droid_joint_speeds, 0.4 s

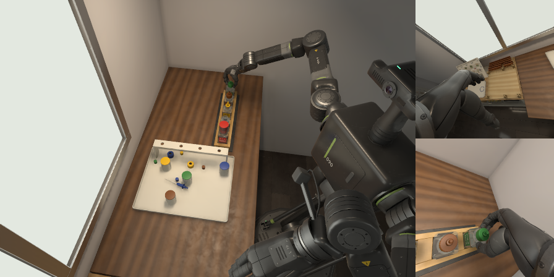R joints 74 117 -104 89 66 -36 55, 161 -760 125, -2 3 -100, 45 -89 -4, 33, tips 15 22 124, 24 70 126, 7 71 126, -10 40 66, -21 39 60. L joints 110 39 -55 87 74 -112 40, 477 234 561, 0 0 -100, -100 0 0, 96, tips 15 12 123, 21 -106 124, 4 -106 125, -13 -107 122, -28 -104 102. Torso joints 352. Base. Camera 618 339 1154, -17 -59 -79, -96 28 0

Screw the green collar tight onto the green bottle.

[-0.32, -0.01, 0.08, -0.10, 0.63, 0.37, -0.75, 0.88, 0.000, 0.009, 0.000, 0.000, -0.014, 0.000, 0.000, -0.015, 0.000, 0.000, 0.000, 0.000, 0.000, 0.000, 0.000, 0.00, 0.00, 0.00, 0.01, 0.00, 0.00, 0.00, 0.00, 0.000, 0.000, 0.000, 0.000, 0.000, 0.000, 0.000, 0.000, 0.000, 0.000, 0.000, 0.000, 0.000, 0.000, 0.000, 0.001, 0.000, 0.000, 0.000]
